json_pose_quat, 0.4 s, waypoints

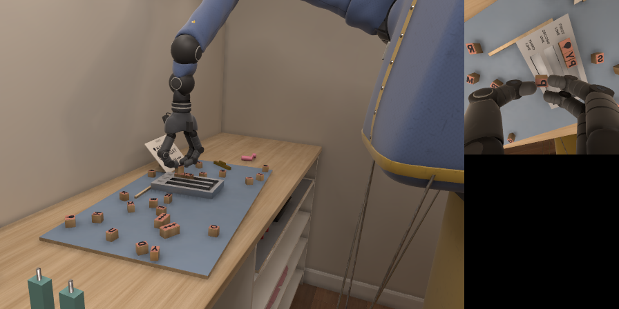R 701 -146 99, 0 1 -100, -54 -84 -1, 14, tips 0 -20 158, 15 19 161, -15 14 159. Base. Camera 328 868 455, 19 -94 -28, -98 -21 5
{"arm": {"position": [0.701, -0.146, 0.099], "rotation": [0.004, -0.959, 0.284, 0.000], "gripper": 0.014, "thumb": [0.000, -0.020, 0.158], "index": [0.015, 0.019, 0.161], "middle": [-0.015, 0.014, 0.159]}, "base": [0.000, 0.000, 0.000]}

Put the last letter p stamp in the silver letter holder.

{"arm": {"position": [0.671, -0.211, 0.083], "rotation": [0.003, -0.999, 0.051, 0.002], "gripper": 0.000, "thumb": [0.000, -0.018, 0.157], "index": [0.015, 0.015, 0.159]}}
